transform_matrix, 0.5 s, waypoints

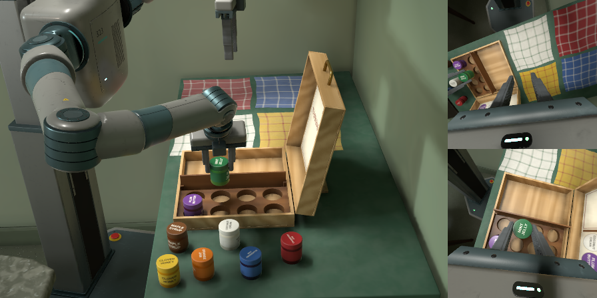R 479 -214 925, -14 43 -89, 95 31 0, 48. L 448 89 1109, 0 -1 -100, -5 100 -1, 47. Base. Camera 829 -1424 1751, -23 82 -52, 97 23 -5
right matrix: -0.275 0.951 -0.139 0.479 0.848 0.308 0.432 -0.214 0.454 0.001 -0.891 0.925; gripper: 0.048
left matrix: -0.999 -0.045 0.001 0.448 -0.045 0.999 -0.006 0.089 -0.001 -0.006 -1.000 1.109; gripper: 0.047
base: 0.000 0.000 0.000

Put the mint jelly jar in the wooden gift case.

right matrix: -0.279 0.950 -0.141 0.472 0.847 0.312 0.431 -0.207 0.453 0.001 -0.891 0.885; gripper: 0.042
left matrix: -0.999 -0.045 0.001 0.448 -0.045 0.999 -0.006 0.089 -0.001 -0.006 -1.000 1.108
base: 0.000 0.000 0.001
